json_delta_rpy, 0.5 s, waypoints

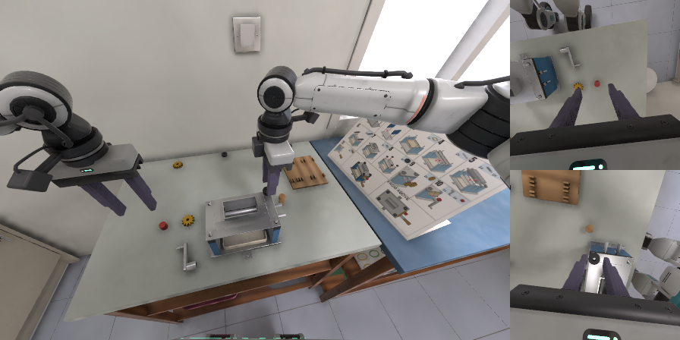R 454 -40 158, 0 0 -100, -98 -21 0, 36. L 373 287 174, 0 0 -100, -20 98 0, 60. Base. Head 0 46. Camera 150 0 531, 70 0 -72, 0 -100 0

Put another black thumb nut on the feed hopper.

{"right": {"position": {"x": -58.7, "y": -169.7, "z": 16.5}, "rotation": {"roll": 0.0, "pitch": -0.3, "yaw": 34.4}}, "left": {"position": {"x": 176.9, "y": -78.8, "z": -50.2}, "rotation": {"roll": 4.0, "pitch": -17.1, "yaw": -0.4}, "grip": 0.33}, "head": {"pan": -0.1, "tilt": 0.0}}
